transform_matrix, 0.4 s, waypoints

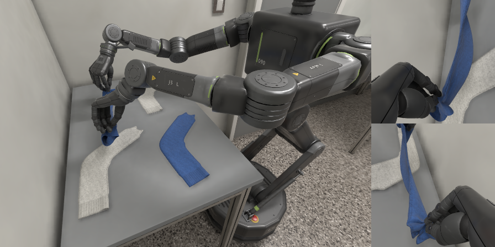R 652 -314 327, 7 -2 -100, 68 73 3, 0, tips 13 40 124, 21 49 125, 3 49 126, -13 47 121, -28 49 110. L 673 -30 328, 32 19 -93, -65 75 -7, 0, tips 15 -50 122, 22 -57 127, 5 -37 120, -12 -47 122, -28 -48 109. Base. Camera 637 487 707, -32 -72 -62, -91 41 0
right matrix: -0.726 0.683 0.074 0.652 0.684 0.729 -0.021 -0.314 -0.068 0.035 -0.997 0.327; gripper: 0.000; thumb: 0.013 0.040 0.124; index: 0.021 0.049 0.125; middle: 0.003 0.049 0.126; ring: -0.013 0.047 0.121; little: -0.028 0.049 0.110
left matrix: -0.684 -0.654 0.324 0.673 -0.629 0.753 0.193 -0.030 -0.370 -0.072 -0.926 0.328; gripper: 0.000; thumb: 0.015 -0.050 0.122; index: 0.022 -0.057 0.127; middle: 0.005 -0.037 0.120; ring: -0.012 -0.047 0.122; little: -0.028 -0.048 0.109
base: 0.000 0.000 0.000

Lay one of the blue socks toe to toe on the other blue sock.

right matrix: -0.727 0.683 0.071 0.652 0.683 0.730 -0.028 -0.313 -0.071 0.028 -0.997 0.328; thumb: 0.022 0.083 0.096; index: 0.018 0.022 0.110; middle: 0.006 0.034 0.117; ring: -0.012 0.048 0.122
left matrix: -0.684 -0.656 0.321 0.672 -0.630 0.752 0.195 -0.029 -0.369 -0.069 -0.927 0.328; thumb: 0.022 -0.085 0.096; index: 0.018 -0.026 0.111; middle: 0.006 -0.034 0.118; ring: -0.012 -0.048 0.122; little: -0.028 -0.049 0.109
base: -0.046 0.097 0.115
